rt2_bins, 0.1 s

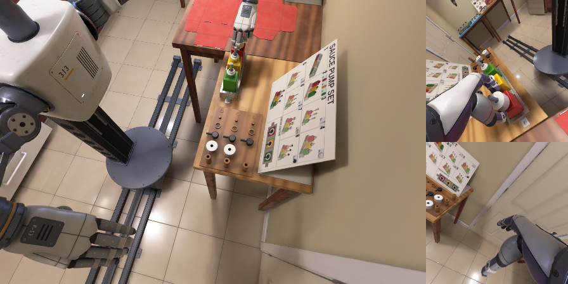R 431 -397 1193, 0 0 -100, 100 0 0, 96, tips 15 -12 123, 21 106 124, 4 106 125, -13 107 122, -28 104 102. L 569 375 983, -1 1 -100, 9 100 1, 51, tips 15 -14 124, 24 -79 125, 6 -80 125, -10 -41 64, -22 -39 57. Base. Camera 656 -356 1626, -12 38 -92, 97 23 -3

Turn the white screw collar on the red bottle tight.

0 128 128 128 128 128 128 0 128 128 128 128 128 128 128 128 128 128 128 128 128 128 128 128 128 128 128 127 169 120 128 128 128 128 128 128 128 128 128 128 128 128 128 128 129 128 128 128
